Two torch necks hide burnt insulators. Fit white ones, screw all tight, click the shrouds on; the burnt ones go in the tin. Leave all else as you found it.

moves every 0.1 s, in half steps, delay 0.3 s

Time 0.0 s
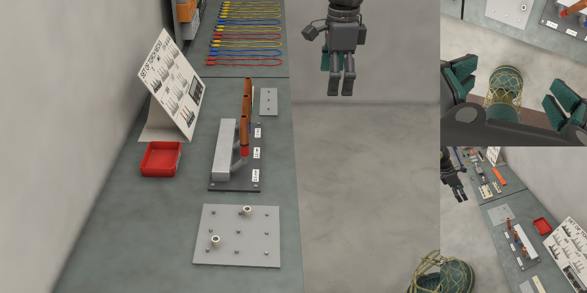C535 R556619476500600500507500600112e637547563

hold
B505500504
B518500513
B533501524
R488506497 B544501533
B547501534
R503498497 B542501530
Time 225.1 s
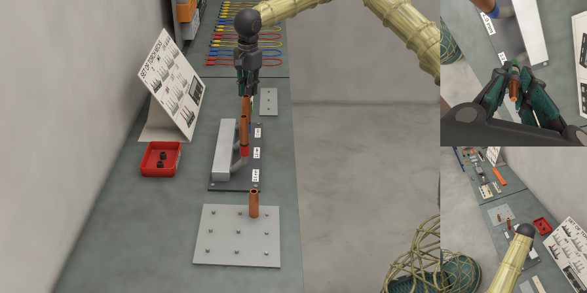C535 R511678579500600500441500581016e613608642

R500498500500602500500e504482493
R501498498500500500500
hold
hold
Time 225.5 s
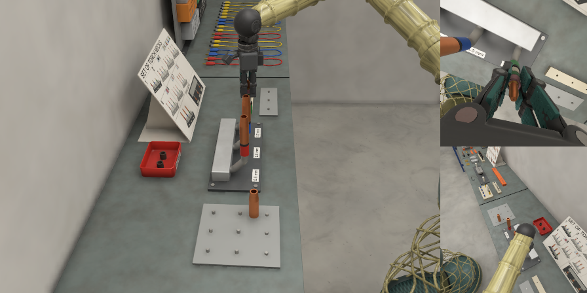C535 R511678579500600500514500599016e614604640

hold
hold
R501498498500502500500
R501498498500512500500
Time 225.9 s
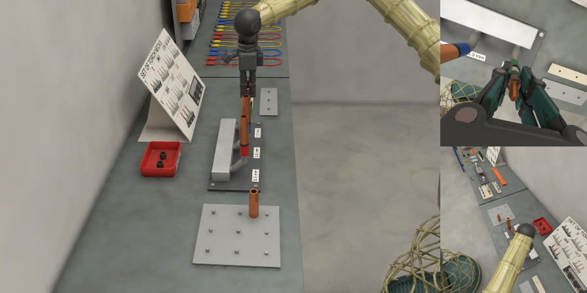C535 R511678579500600500505500600016e614605641

R500498500500524500500
R500498500499520502500
hold
R500498500500504500500
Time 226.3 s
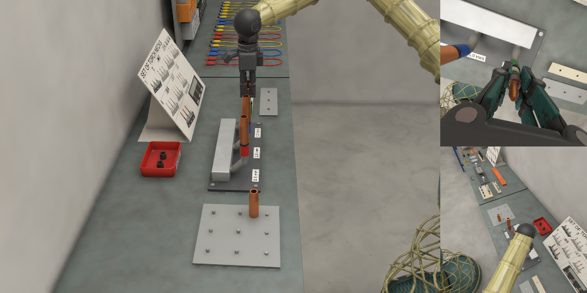C535 R511678579500600500513500599016e614604640

hold
R501498498500502500525
hold
hold
hold
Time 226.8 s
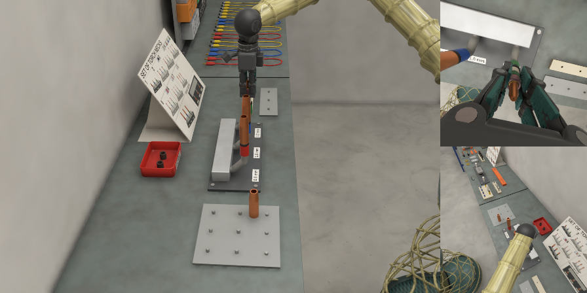C535 R511678579500600500516500599016e614604640

hold
hold
R500482500500502500500
R500460500e506492500
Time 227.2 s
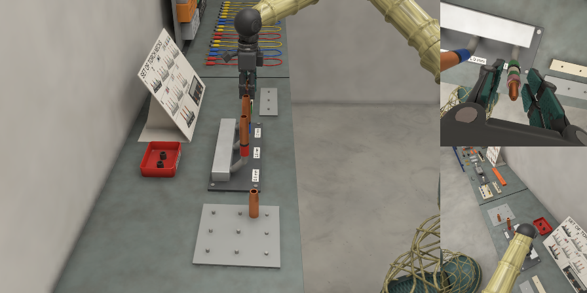C535 R511677579500600500517500599041e614604640

R502432499e507484496
R501414496e507474489
R499408487502502501500e505466483
R501418473502506499500e498462477
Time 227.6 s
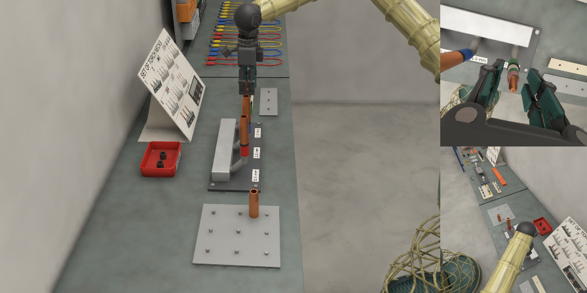C535 R511670580500600500517500598041e615602640

R498434444501514498500e484454465
R496450414500520500500e473446452
R496468389500528500500e464444441
R497482377500534500500e460444433
